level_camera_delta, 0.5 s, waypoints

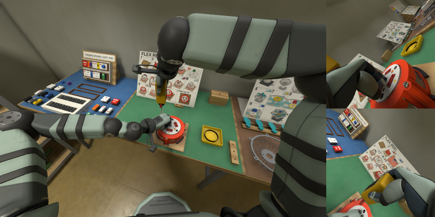R -14 271 367, -15 99 -1, 4 1 100, 35, tips 17 17 104, 17 66 105, 3 65 105, -12 63 101. L 34 448 314, 41 86 32, -67 52 -53, 0, tips 18 -37 68, 15 -39 104, 5 -36 62, -9 -34 56. Base. Camera 521, 0 72 69, 100 0 0

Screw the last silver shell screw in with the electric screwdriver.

R501512500500499500485t500538483i500477494m500489497r501493499 L499510500499501502500t500500500i500504498m500500500r500500500 B500500500
